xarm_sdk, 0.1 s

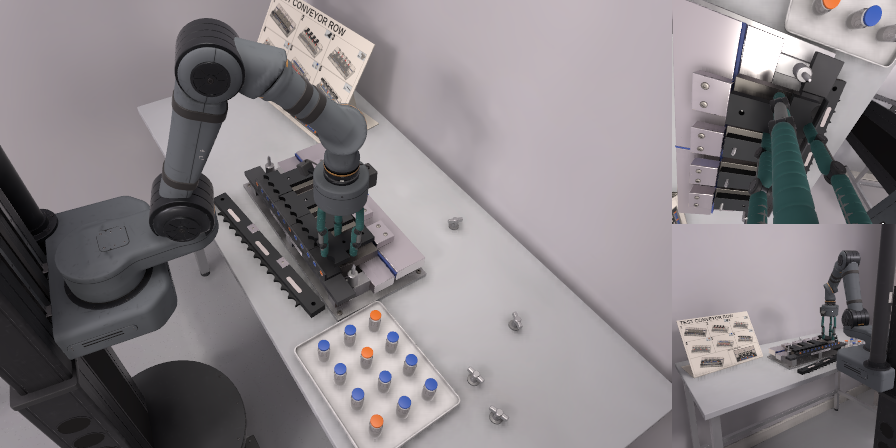R 491 -56 924, 0 0 -100, -36 -93 0, 52. Base. Camera 209 -660 1746, 27 60 -75, 92 -40 1
arm.set_servo_cartesian([491.3, -56.3, 923.7, -179.9, 0.2, -20.9])
arm.set_gripper_position(342)
base.move(0.0, 0.0, 0.0)

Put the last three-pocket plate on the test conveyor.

arm.set_servo_cartesian([491.2, -56.3, 921.5, -179.9, 0.1, -20.9])
arm.set_gripper_position(283)
base.move(0.1, 0.0, 0.0)
